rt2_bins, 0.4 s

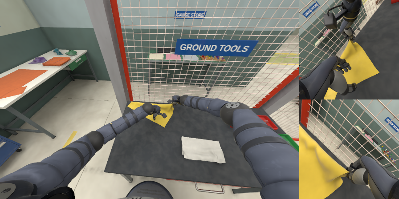R 738 -154 919, 11 2 -99, 98 19 11, 0, tips 14 50 122, 23 54 127, 3 45 124, -12 47 122, -28 49 109. L 594 -5 932, 1 -1 -100, -92 39 -1, 44, tips 15 -17 125, 21 -76 126, 4 -76 125, -13 -77 121, -27 -79 109. Base. Head 5 45. Camera 131 7 1578, 70 6 -71, 9 -100 0

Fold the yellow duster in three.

0 128 128 128 128 128 128 255 128 128 128 128 128 128 128 128 128 128 128 128 128 128 128 126 123 126 128 128 128 138 128 128 128 128 128 128 128 128 128 128 128 128 128 128 128 128 128 128 128 128
